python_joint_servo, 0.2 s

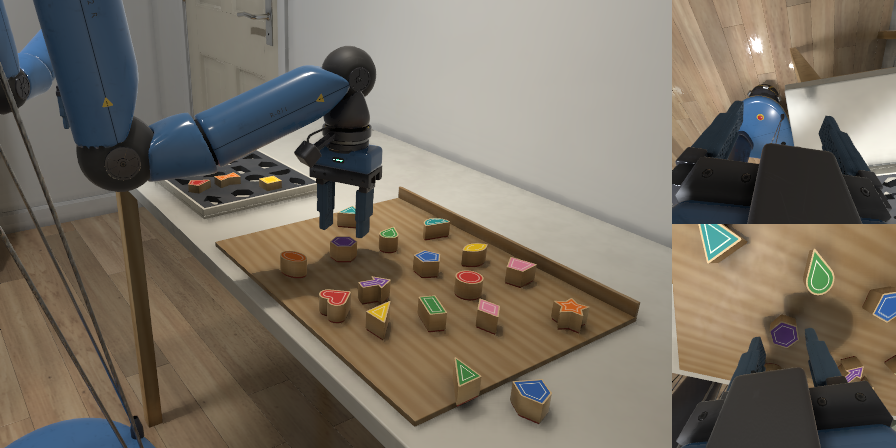R joints 20 -1 112 0 -111 -40, 400 -331 65, 0 0 -100, 34 -94 0, 50. L joints 40 2 109 0 -111 20, 355 447 68, 0 0 -100, 87 -50 0, 94. Torso joints 710. Base. Camera -227 -974 462, 63 66 -41, 73 -68 2
right.servo_j([0.349, -0.019, 1.951, 0.005, -1.933, -0.692])
right.gripper.move(0.050)
left.servo_j([0.700, 0.035, 1.902, 0.001, -1.936, 0.352])
left.gripper.move(0.094)
torso.move(0.710)
base.move(0.000, 0.000, 0.000)

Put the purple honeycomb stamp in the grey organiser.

right.servo_j([0.350, -0.024, 1.930, 0.005, -1.907, -0.694])
